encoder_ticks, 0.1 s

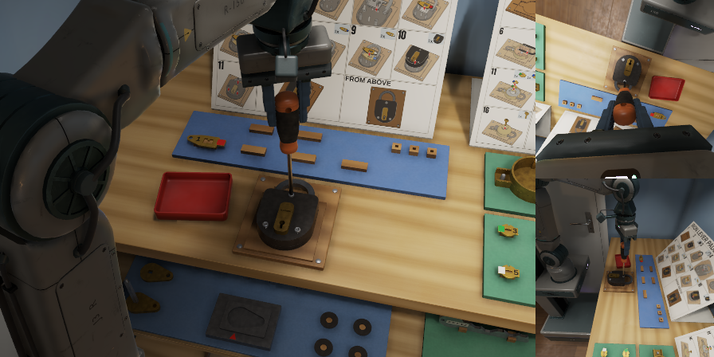R joints 7 4 -9 96 0 79 -37, 461 -109 1063, 1 -1 -100, -37 93 -1, 31. Torso joints 384. Camera -93 -257 1584, 63 21 -75, 25 -97 -6
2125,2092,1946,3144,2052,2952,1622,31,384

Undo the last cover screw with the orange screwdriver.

2139,2092,1962,3148,2053,2953,1256,0,383
